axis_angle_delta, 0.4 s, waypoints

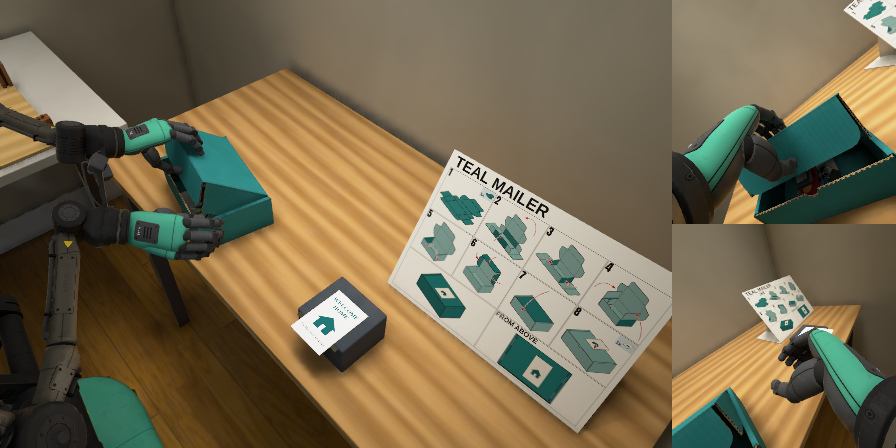R 493 -85 171, 80 20 -57, 36 -91 20, 31, tips 15 24 124, 21 70 125, 4 70 125, -12 70 122, -28 73 109. L 541 123 152, 52 -5 -85, -85 7 -52, 44, tips 15 -21 124, 20 -80 125, 4 -80 125, -13 -80 122, -27 -77 109. Base. Camera 303 -741 848, 40 56 -73, 81 -58 0

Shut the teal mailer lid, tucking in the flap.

right position: 0.1 0.0 -0.1; rotation: -0.37 0.84 -0.39 0.1; gripper: 3.1; thumb: 0.0 0.0 0.0; index: 0.0 0.0 0.0; middle: 0.0 0.1 0.0; ring: 0.0 0.0 0.0; little: 0.0 0.0 0.0
left position: -1.2 0.1 -3.3; rotation: -0.09 -1.00 -0.01 12.9; gripper: 2.9; thumb: 0.1 -0.4 0.0; index: 0.0 0.3 0.0; middle: 0.0 0.3 0.0; ring: 0.0 0.1 0.0; little: 0.0 0.0 0.0
base: 0.0 0.0 0.0
